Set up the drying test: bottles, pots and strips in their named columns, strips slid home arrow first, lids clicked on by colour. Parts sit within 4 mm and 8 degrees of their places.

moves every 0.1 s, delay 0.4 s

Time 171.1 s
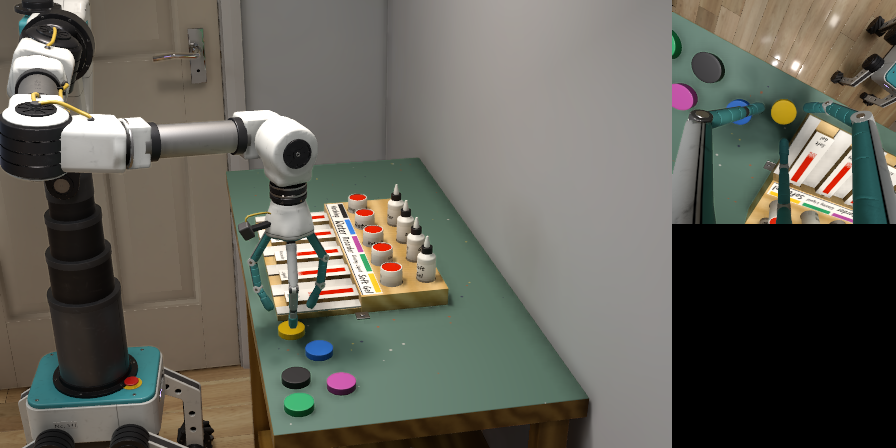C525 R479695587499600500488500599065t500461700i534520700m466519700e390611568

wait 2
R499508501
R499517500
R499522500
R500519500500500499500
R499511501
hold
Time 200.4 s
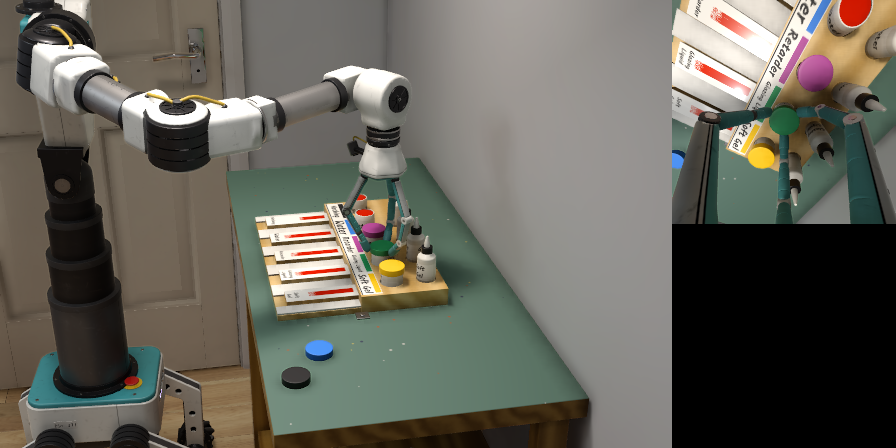C525 R519690636500600500599500517040t500474698i522514699m477514699e436619596

Rt500498500i501501500m499501500
R499499501t500498500i502501500m499501500
R499498501t500497500i502501500m498501500
R499496501t500493500i507504500m494504500
R499493501t500491500i508504500m492505500
R500486501
R504480502t500496501i504502500
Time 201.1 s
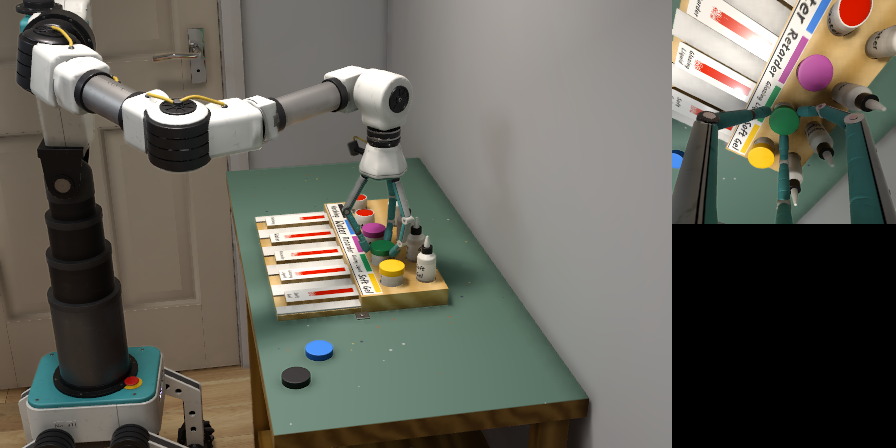C525 R519690636500600500599500517044t500472699i524515699m475515699e436619596

R518484504t500498501
R530494506
R525507505
R511513503
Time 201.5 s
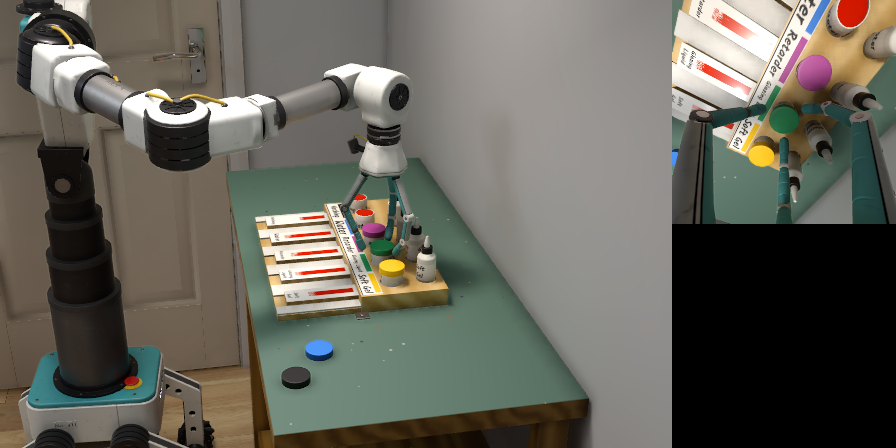C525 R519688636500600500599500517062t500463699i532519699m468519699e436619596

R500518501
R497519500e499506500
R498519501
R499519501
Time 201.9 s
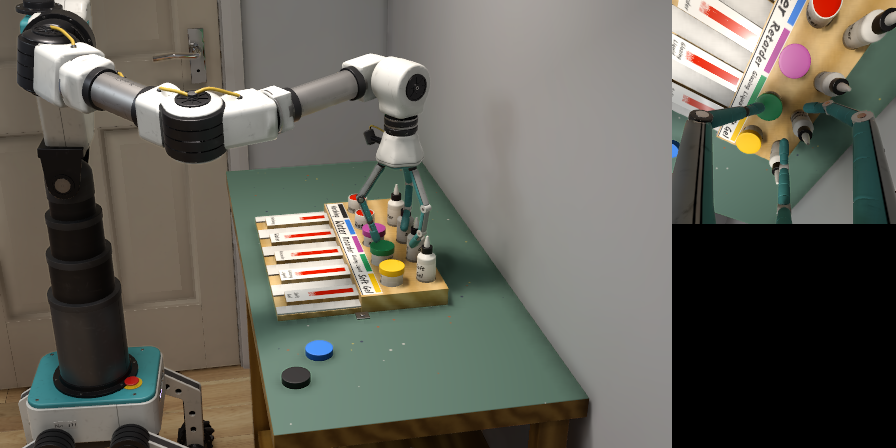C525 R528686637500600500599500517065t500461700i534520699m467520699e442618602

Rt500497502
Rt500497503
Rt500496503
R499515501t500496504
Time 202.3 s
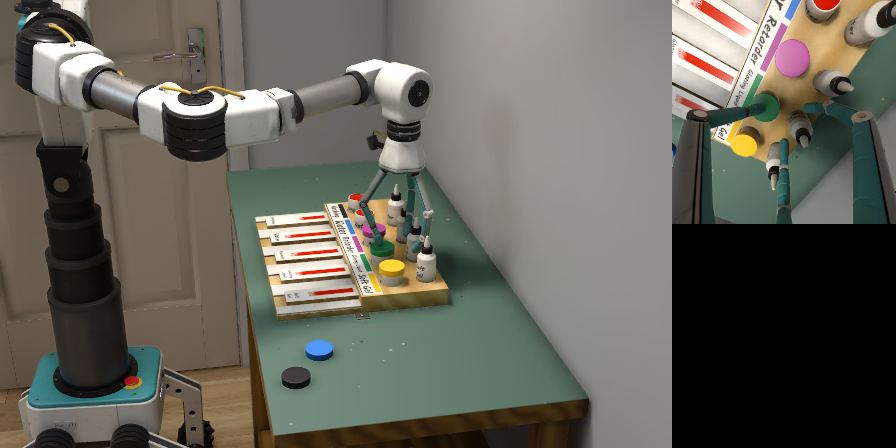C525 R528688637500600500598500517064t500462698i534520699m467520699e443619604

R498506501t500495504
R497495499
R494484493
R488476484t500494502
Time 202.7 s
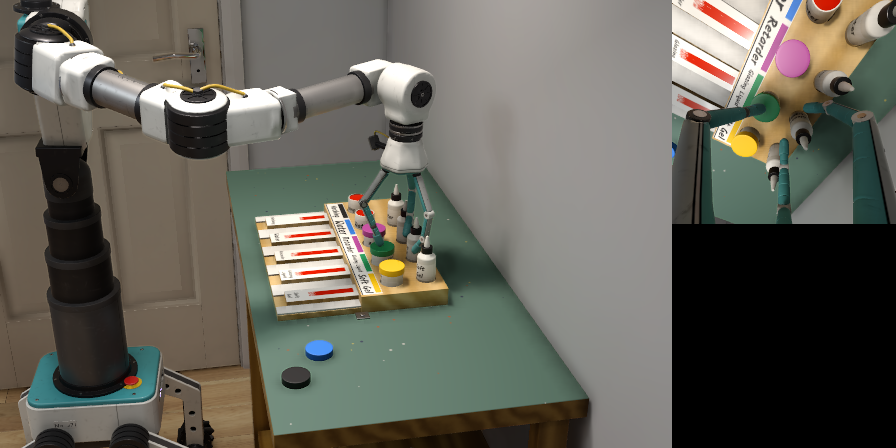C525 R528688637498600499598502517064t500463697i534520699m467520699e444619605

R480476469t500499499
R473484457t500502498
R470496449t500503498
R469503447
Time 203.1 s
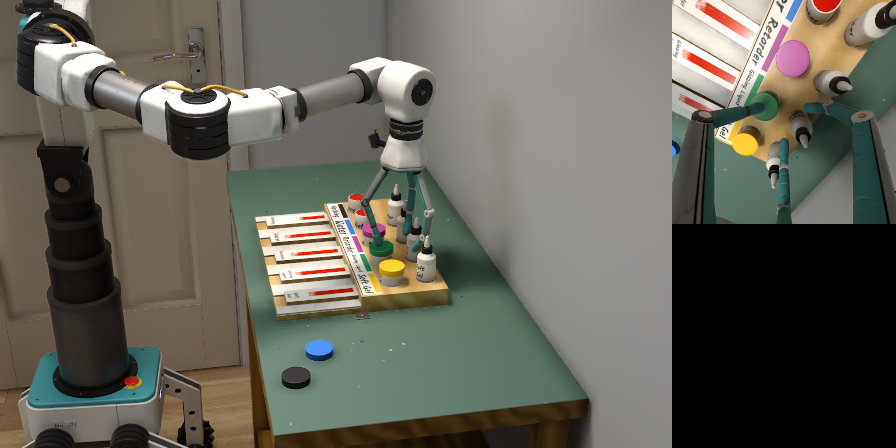C525 R528687637498600499598502518066t500459701i534520699m467520699e443618603

R469507447e463497469
R469509448
R469510448
R469510448
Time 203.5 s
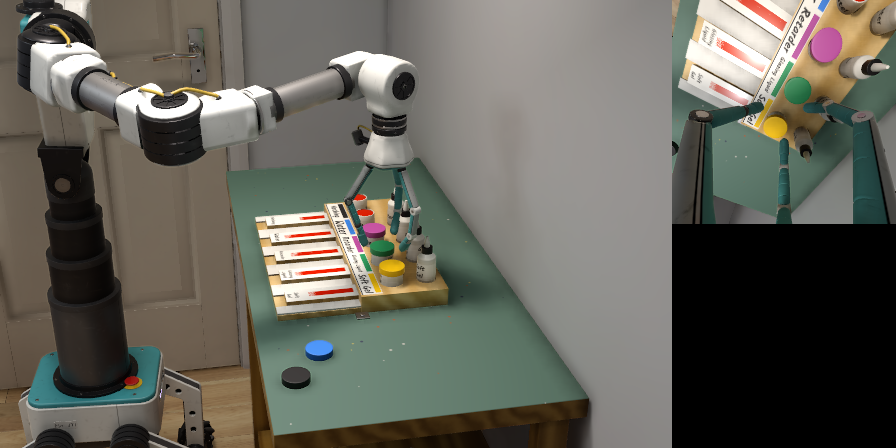C525 R520681623500600500599500517066t500460700i534520699m467520699e433616592

R469510447
R469510447
R469511448
R471512450
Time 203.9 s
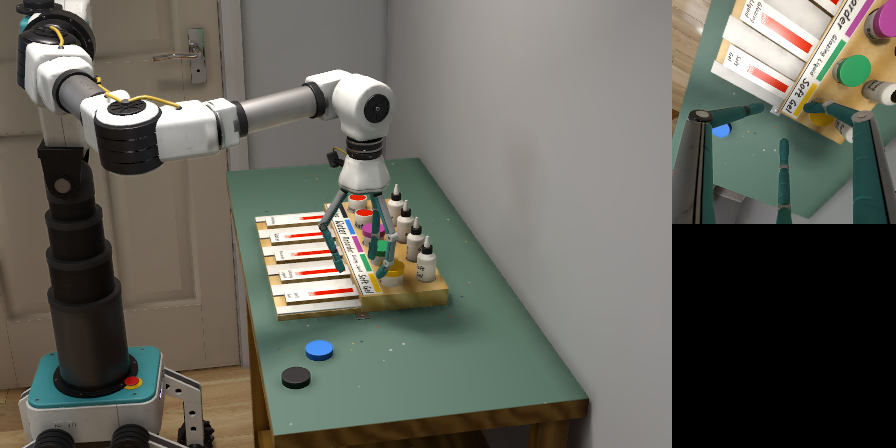C525 R510684606500600500598500517065t500460700i534520699m467520699e419615581

R476515459
R482517470
R489513484
hold
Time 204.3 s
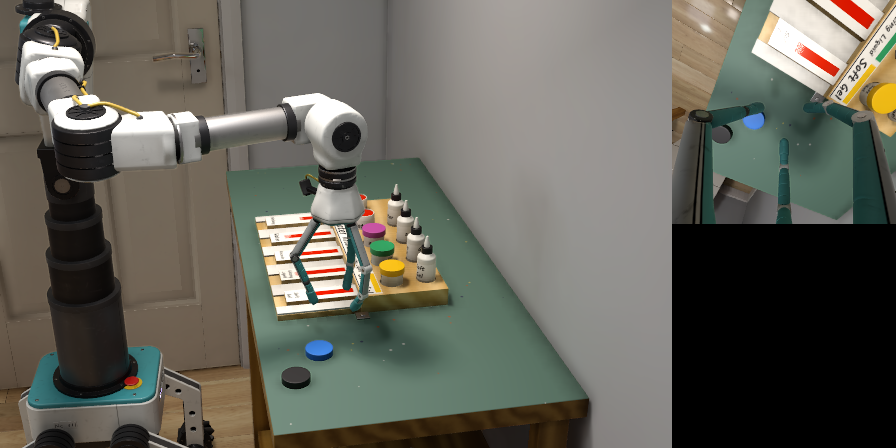C525 R499688586500600500598500517065t500460700i534520699m467520699e405614574

hold
hold
R499508501
R499518501
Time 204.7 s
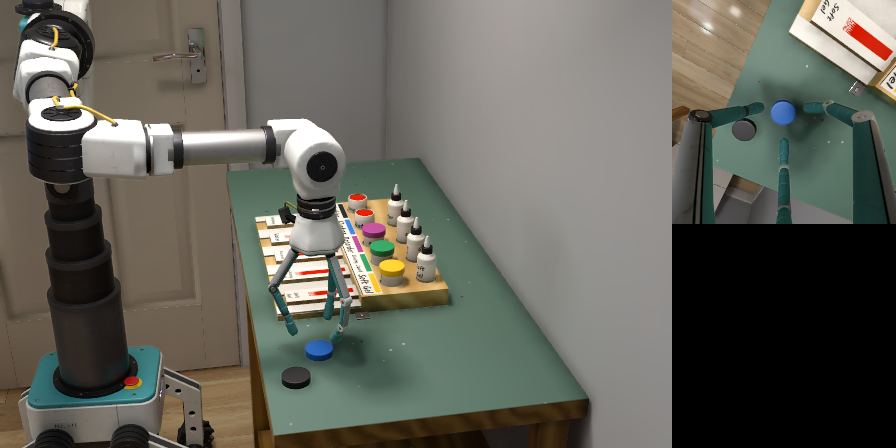C525 R491695571500600500598500517065t500460700i534520699m467520699e398614571

R499523501
R499519501
R499511501
hold
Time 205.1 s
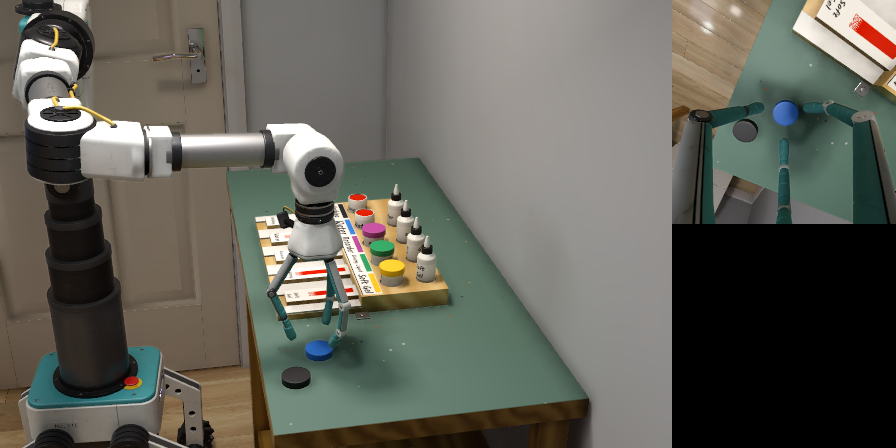C525 R491696571500600500599500517065t500460700i534520699m467520699e398614571

hold
hold
Rt500503500i498499501m502499501
Rt500509500i494496501m507496501
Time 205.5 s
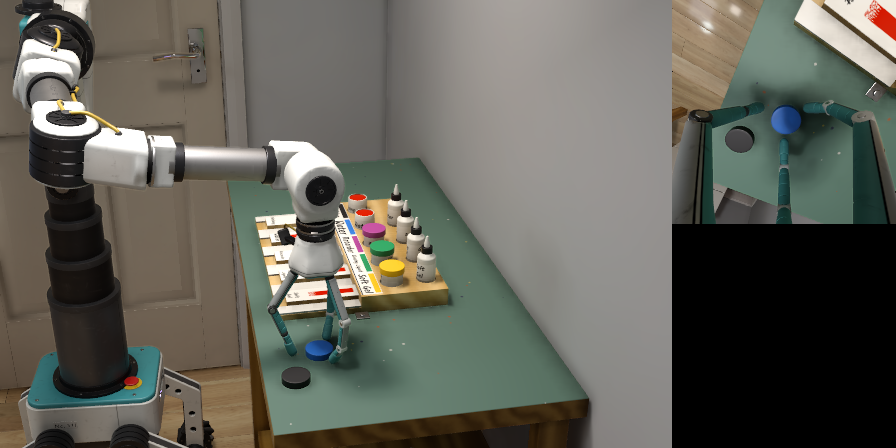C525 R491703571500600500599500517065t500460700i534520699m467520699e399615571

Rt500512500i490494500m510494500
Rt500502499i498498499m502498499
Rt500506499i492495498m508495498
Rt500503500i498499500m502499500
Ri497498501m504498501
Rt500499500i499500500m502500500
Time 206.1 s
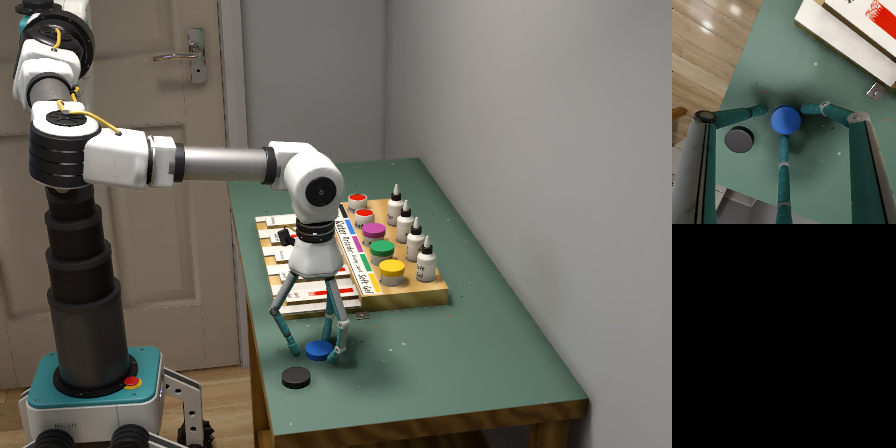C525 R491703571500600500599500517051t500468700i528517700m472516700e399615571

Rt500504499i492496498m508496498
Rt500508497i488493496m512493496
R499497503t500510497i487493496m513493496
R500487509m513493496
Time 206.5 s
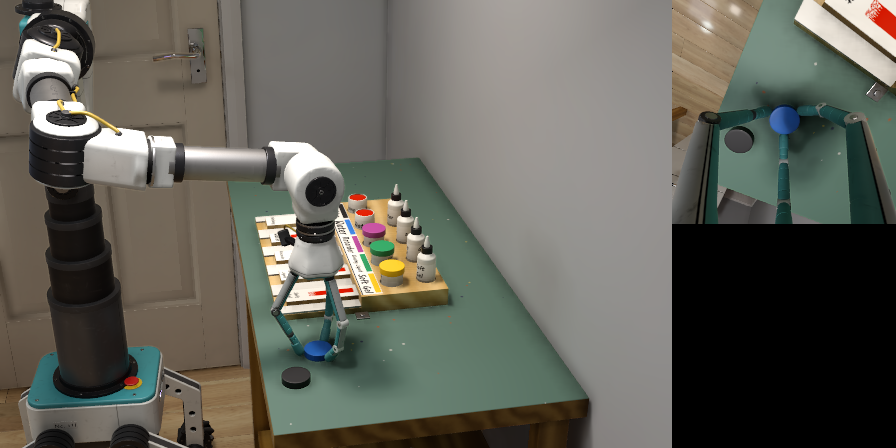C525 R491703571500600500599500517043t500473700i525514700m475514700e399615571

R503477519t500508498
R506472536e509495503
R509474551i487494497
R511479561
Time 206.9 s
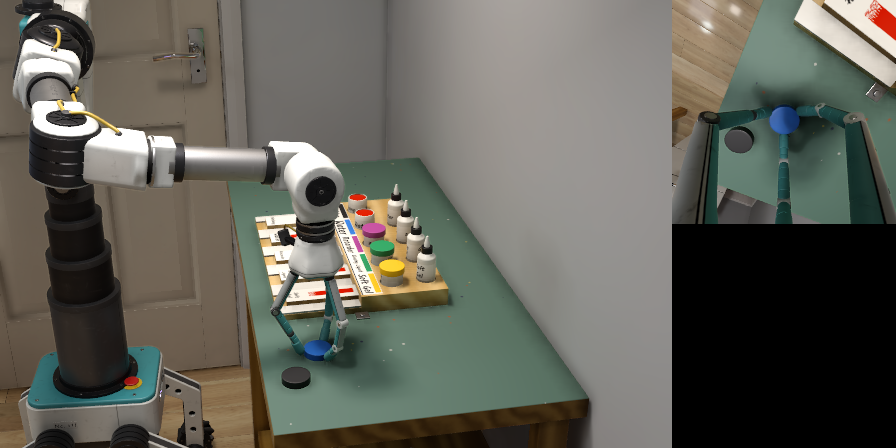C525 R491703571500600500599500517040t500474698i524513699m477513699e399615571

R511483565
R511486566
R511487566
R512488566
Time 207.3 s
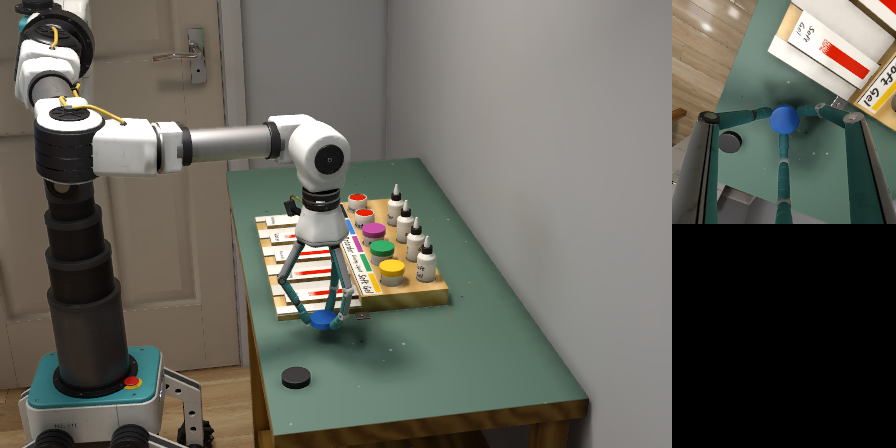C525 R494694584500600500599500517040t500474698i524513699m477513699e401614572

R512488566e533503519
R512487567e534501521
R511487567
R511488566
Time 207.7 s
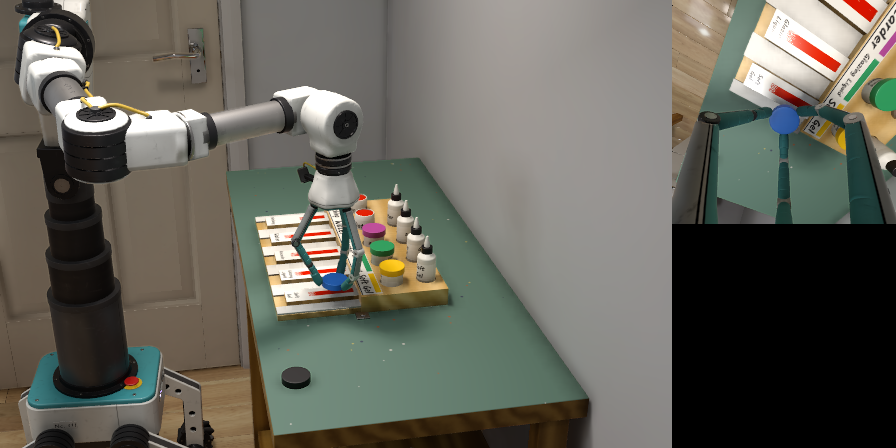C525 R498690605500600500599500517040t500474698i524514699m477513699e410616576

R511488566
R512488566
R512489566e536500535
R512492566e535501538
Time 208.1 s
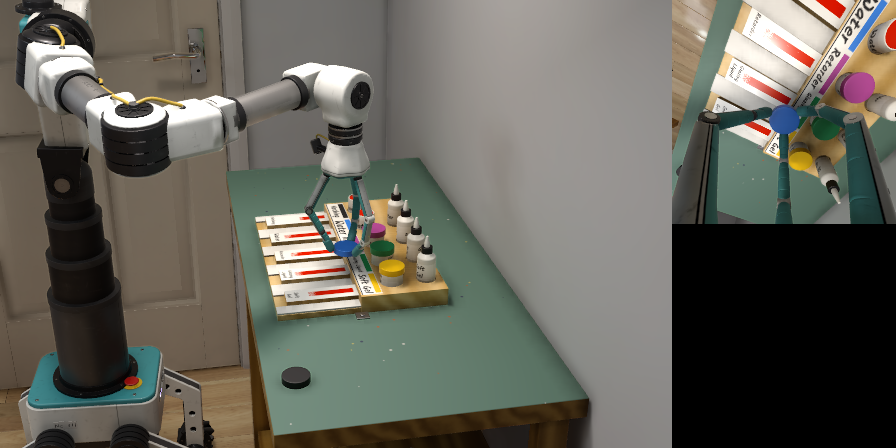C525 R503686632500600500599500517040t500474698i524514699m477513699e423616584

R511497564e532500538
R509506553t500507499m514493496e525506533
R506514539e517509525
R502514521
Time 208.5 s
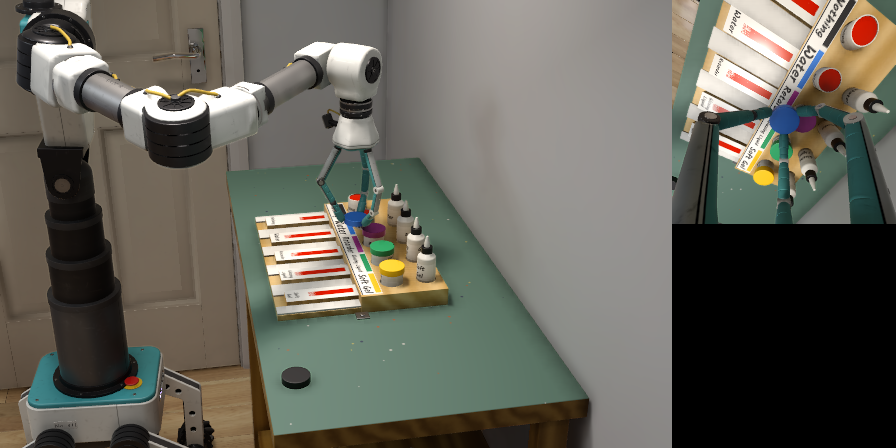C525 R508682655500600500599500517040t500474698i524514699m477513699e436617595

R500507509
hold
hold
hold
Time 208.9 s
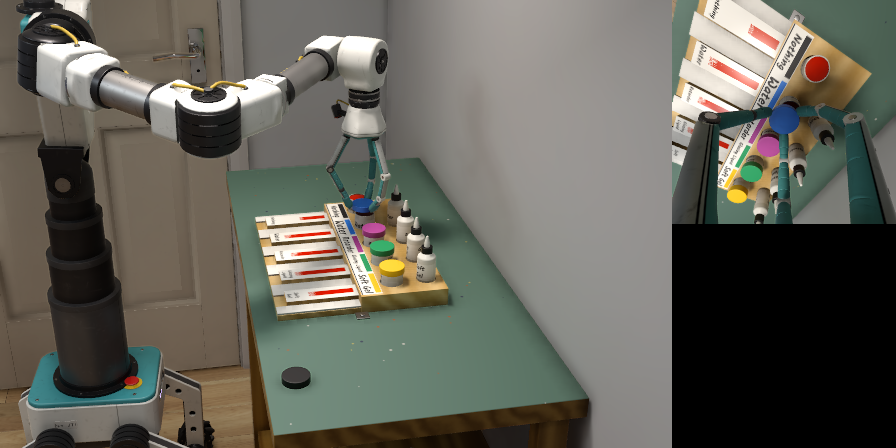C525 R511684672500600499599500517040t500474699i524513699m477513699e447619608

R500500501
R501502502
R501504502
R500505502
R499506501
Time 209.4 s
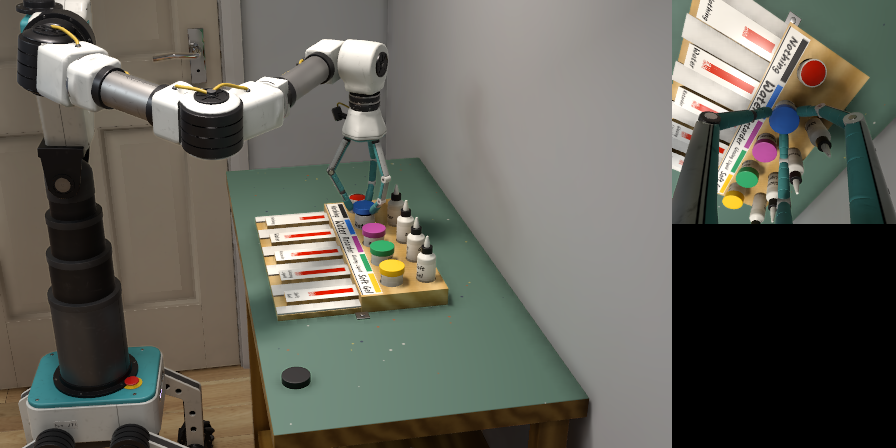C525 R512686674500600500599500517040t500474699i524513699m477513699e447620609

R498506501
R499506501
R499503501
hold
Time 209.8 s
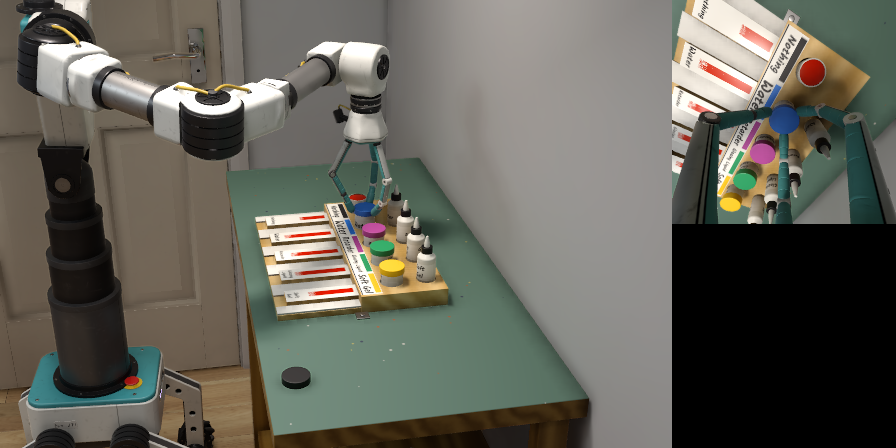C525 R513688675500600500599500517040t500474699i524513699m477513699e448620610

hold
Rt500505499i492497498m508497498
R499499501t500501500i499499500m501499500
Rt500499500i501500500m499500500
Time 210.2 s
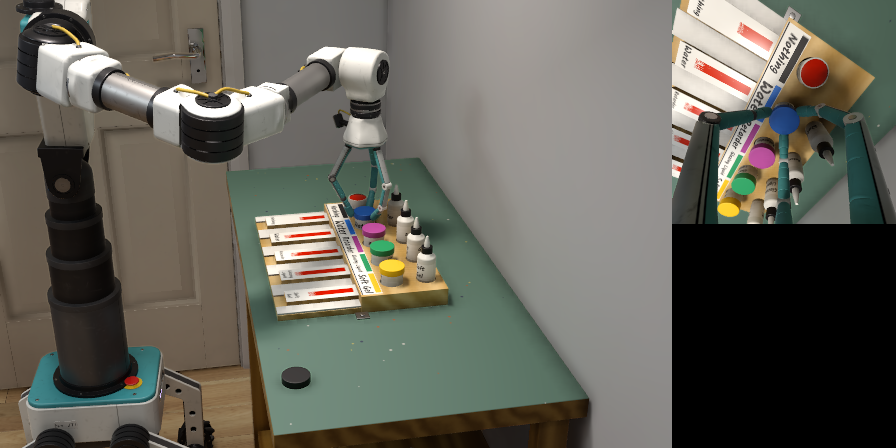C525 R512690675500600500599500517040t500474699i524513699m477513699e447621610

Rt500498500i501501500m499501500
R499499501t500498500i502501500m499501500
R499498501t500497500i502501500m498501500
R499496501t500493500i506504500m493504500
R499493501t500491500i507505500m491505500
R501486501t500492500i506504500
R505480501
R518484504t500498501
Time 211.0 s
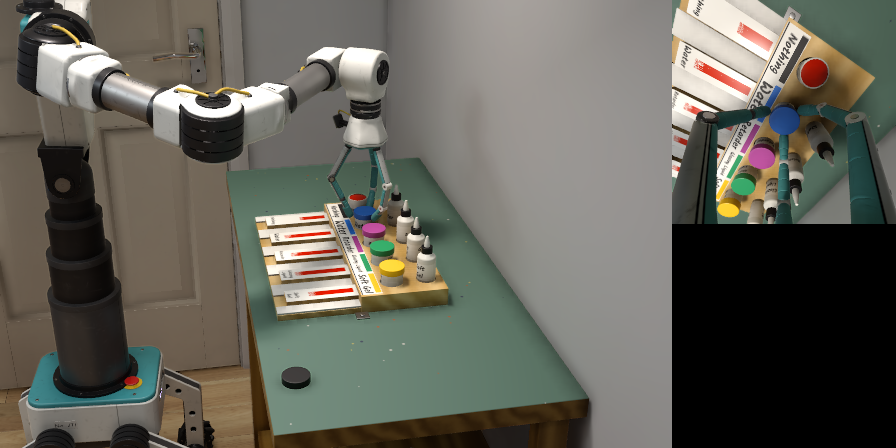C525 R512690675500600500599500517047t500470699i527515699m474514699e447622610

R529495506
R524506506
R511513503
R500518501
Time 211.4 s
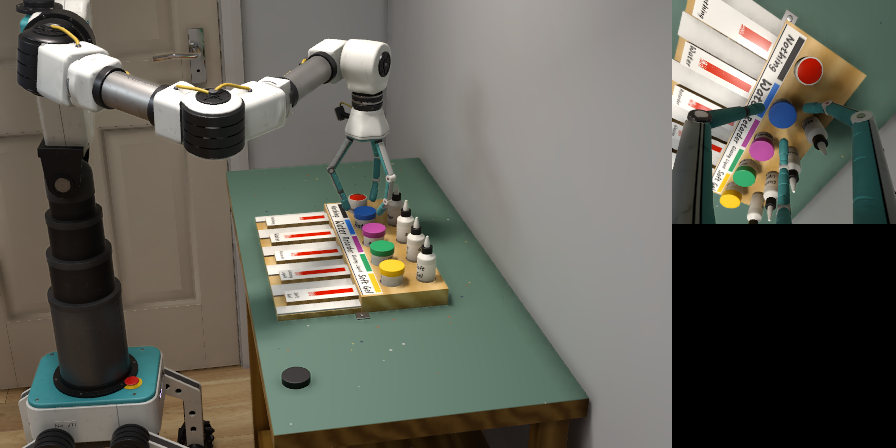C525 R514685675500600500599500517064t500461699i533519699m466519699e448620610

R497520499e498507498
R498520500
hold
hold
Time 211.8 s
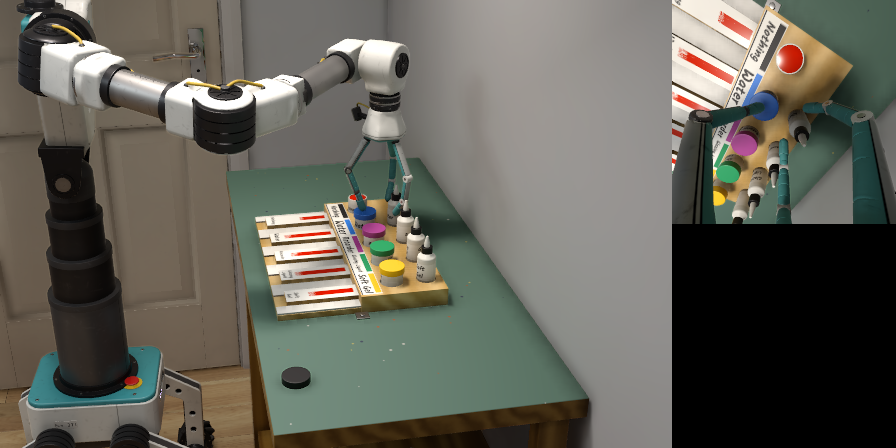C525 R521687676500600500598500517065t500460700i533519699m466519699e452620616

hold
R499506500t500498503
R497495499
R491485490t500497503
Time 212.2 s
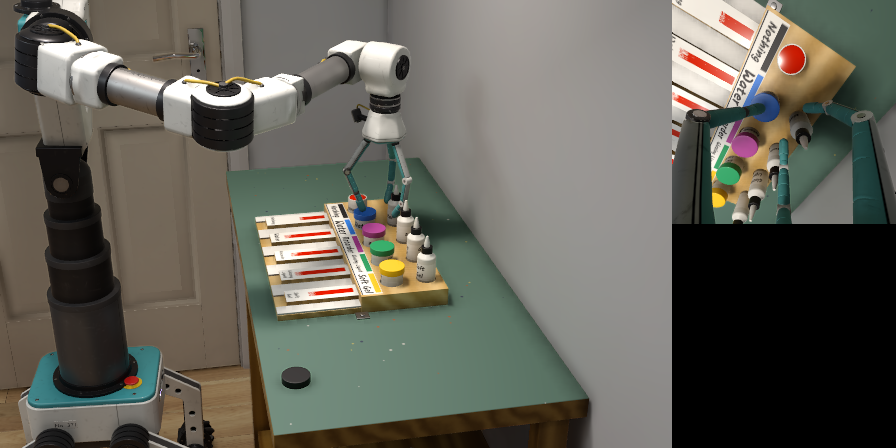C525 R521688676498600500598502517064t500462698i533519699m466519699e452620618

R483479479t500497502
R473480463t500499500
R467489453t500501499
R464498446
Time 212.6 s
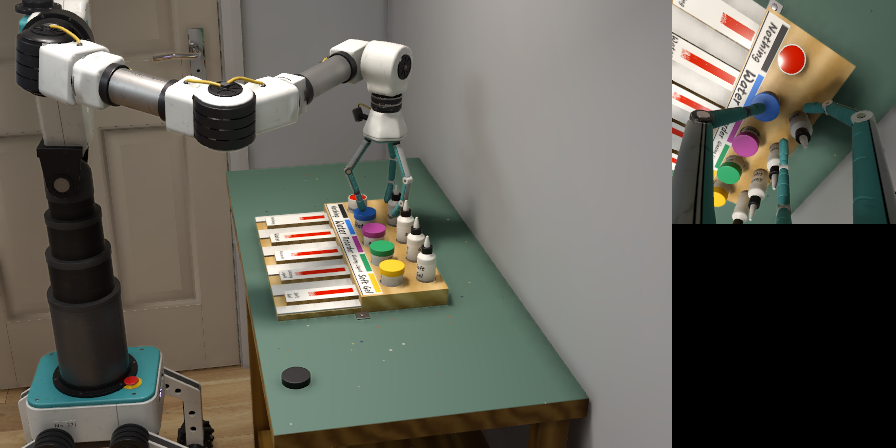C525 R521687676497600500598503517064t500462700i533519699m466519699e452620618

R465501444t500501499e458496452
R467503443
R469504442
R471505441
